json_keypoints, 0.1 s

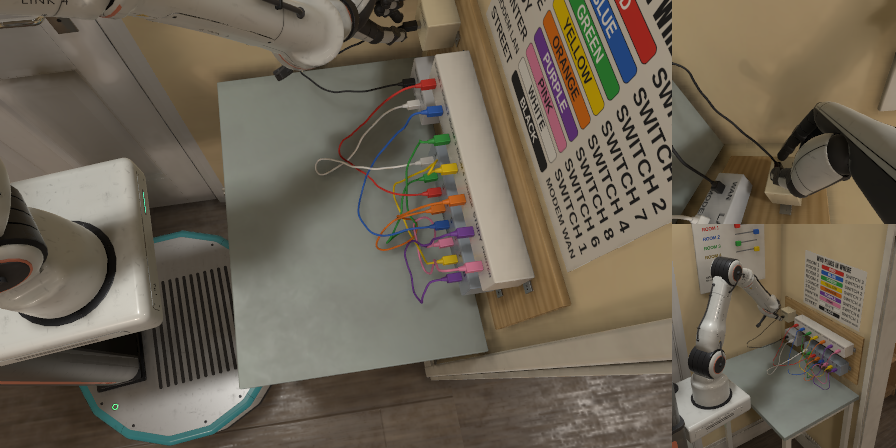R 698 301 244, 71 0 -70, 14 98 14, 4, tips 21 48 177, 22 85 178, 9 62 105, -14 57 94, -30 56 85. Camera 451 -270 920, 7 32 -95, 97 -24 -1
{"arm": {"points": [613.1, 300.9, 328.7, 696.6, 289.3, 242.6, 699.9, 312.4, 245.9], "thumb": [21.3, 48.3, 176.9], "index": [22.2, 84.6, 178.3], "middle": [9.2, 61.6, 105.1], "ring": [-13.9, 57.0, 93.5], "little": [-30.5, 55.5, 84.6]}}

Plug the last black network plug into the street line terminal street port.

{"arm": {"points": [611.3, 301.8, 325.5, 694.9, 290.5, 239.3, 698.1, 313.1, 242.6], "thumb": [21.1, 48.1, 177.1], "index": [22.1, 84.5, 178.3], "middle": [9.2, 61.7, 105.1], "ring": [-13.9, 57.0, 93.6], "little": [-30.3, 55.8, 84.1]}}
